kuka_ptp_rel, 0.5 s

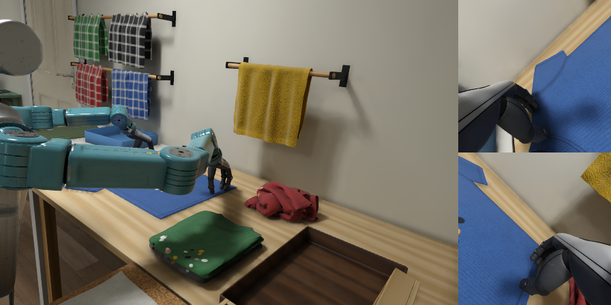R joints 100 34 -81 70 -122 62 -138, 747 -235 17, 0 0 -100, 100 -2 0, 42, tips 15 19 125, 21 75 125, 4 75 125. L joints 96 28 -74 66 53 -65 39, 756 197 16, 0 0 -100, -100 3 0, 41, tips 16 -19 125, 21 -75 125, 4 -76 125. Torso joints 115. Base. Camera -78 -877 462, 77 57 -28, 61 -79 8

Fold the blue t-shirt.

R: PTP_REL {A1 -0.17, A2 -0.06, A3 -0.06, A4 -0.20, A5 -0.06, A6 -0.24, A7 -0.04}
R: GRIP(27.5)
R: SET_thumb({thumb_x 0.4, thumb_y 11.6, thumb_z -2.1})
R: SET_index({index_x 0.0, index_y -6.3, index_z -1.3})
R: SET_middle({middle_x 0.0, middle_y -3.3, middle_z -1.7})
L: PTP_REL {A1 -0.20, A2 -0.14, A3 -0.02, A4 -0.30, A5 -0.11, A6 0.27, A7 -0.07}
L: GRIP(26.3)
L: SET_thumb({thumb_x 0.2, thumb_y -11.5, thumb_z -2.5})
L: SET_index({index_x -0.1, index_y 8.3, index_z -1.6})
L: SET_middle({middle_x 0.8, middle_y 4.2, middle_z -1.1})
